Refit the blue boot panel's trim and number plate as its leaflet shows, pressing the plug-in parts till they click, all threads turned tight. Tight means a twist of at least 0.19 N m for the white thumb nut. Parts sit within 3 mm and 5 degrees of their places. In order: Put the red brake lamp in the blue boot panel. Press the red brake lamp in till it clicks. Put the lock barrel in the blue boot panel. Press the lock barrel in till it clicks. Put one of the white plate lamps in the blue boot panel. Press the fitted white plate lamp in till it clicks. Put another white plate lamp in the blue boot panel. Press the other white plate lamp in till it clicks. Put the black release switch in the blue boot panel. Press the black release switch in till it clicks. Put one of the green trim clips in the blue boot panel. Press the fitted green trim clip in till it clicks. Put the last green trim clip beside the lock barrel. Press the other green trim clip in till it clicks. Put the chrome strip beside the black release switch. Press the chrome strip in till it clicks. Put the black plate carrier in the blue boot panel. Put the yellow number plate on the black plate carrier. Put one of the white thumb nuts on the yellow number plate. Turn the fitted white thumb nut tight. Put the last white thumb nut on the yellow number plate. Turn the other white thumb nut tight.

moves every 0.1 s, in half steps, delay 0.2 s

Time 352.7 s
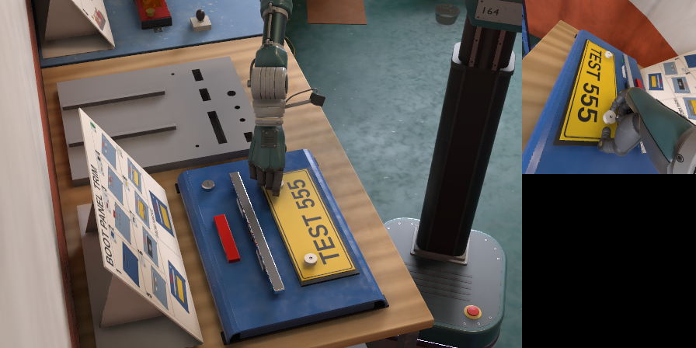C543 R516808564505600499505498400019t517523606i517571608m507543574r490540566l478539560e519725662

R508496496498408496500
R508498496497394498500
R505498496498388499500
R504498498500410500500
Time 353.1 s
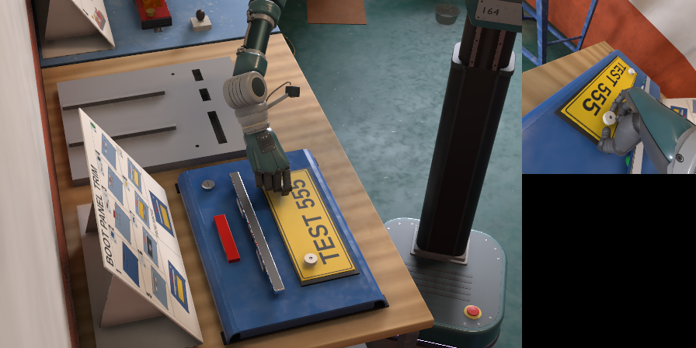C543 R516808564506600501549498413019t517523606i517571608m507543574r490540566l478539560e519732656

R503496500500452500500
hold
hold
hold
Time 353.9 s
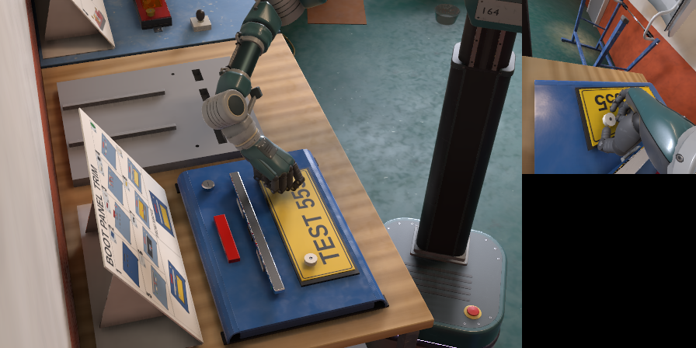C543 R516808564505600504589497455019t517523606i517571608m507543574r490540566l478539560e518738642

Ri500495500
Rt501502500i501495500
Ri500499500
Rt500499500i500498499
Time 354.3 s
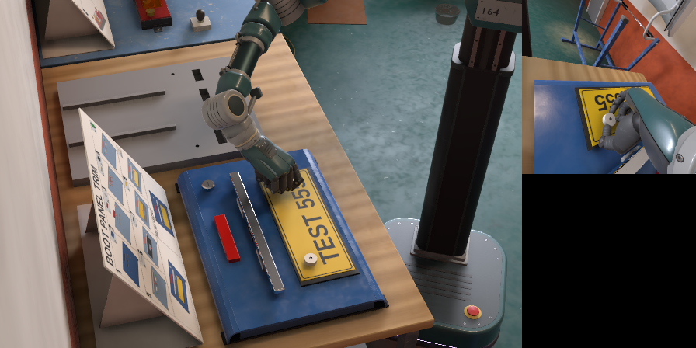C543 R516808563505600504589497455012t517527606i517565608m507543574r490540566l478539560e518738642

Rt500503498i501495497m500500498r500500497l501500498
Rt500506497i501491496m500500497
R502500501500522500500t500507497m500500497r500500497l501500497
R500500503502564501500t501509497i502490496m500500497r500500497
R499498504502598501500m500500497r500500497l501500498
R498500506502608501500m500500497r500500497l500500498
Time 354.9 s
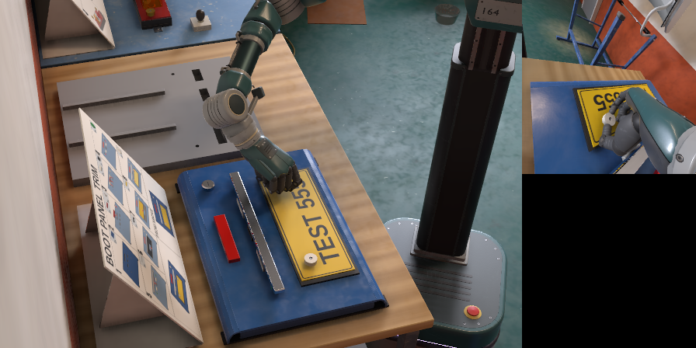C543 R516808563505600503580498440010t517529606i518564607m507543570r490540563l479539557e518736647

R498500506500602500500m500500497r500500497l500500498
R498500506499588502500
R501500506499574502500m500500497r500501497l500501498e512484538
R501500506500568500500e533528543
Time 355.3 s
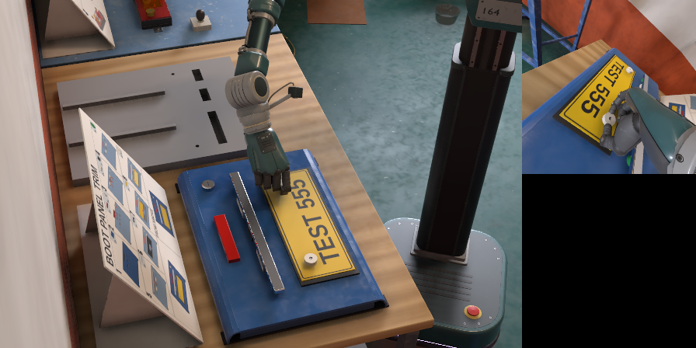C543 R516808563506600500530498405009t517529606i518564608m507543567r490540560l479540554e518729658

R501500506500572500500e563580550
R501500506500574500500m500501498r500501499l500501498
R501500506500580500500
R501502506502592501500
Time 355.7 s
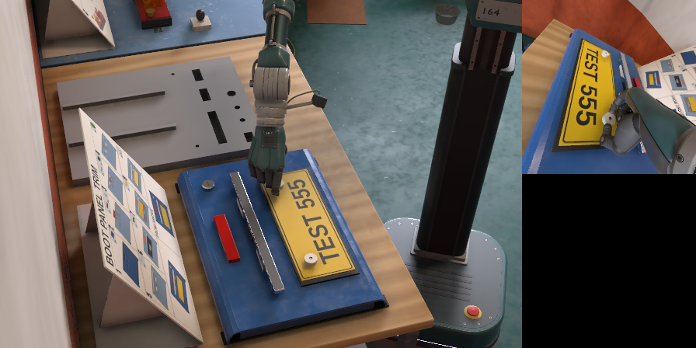C543 R516808563505600497482498402009t517529606i518564608m507543564r490541557l478541553e524733666

R503502507502606501500m500501499r499501499
R504502505502612501500
R504502505502614501500
R502502504503614500500
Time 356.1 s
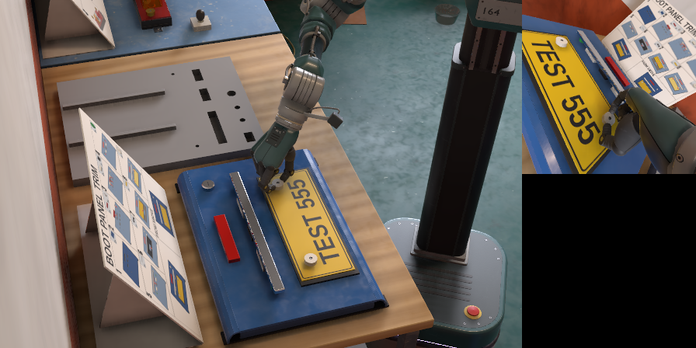C543 R516808564502600494426498433010t518529606i518564608m507545563r490542556l478541551e546759667

R503502502503614500500
R503502502503612500500e566550368
R504502501503612500500
R504502501503612500500
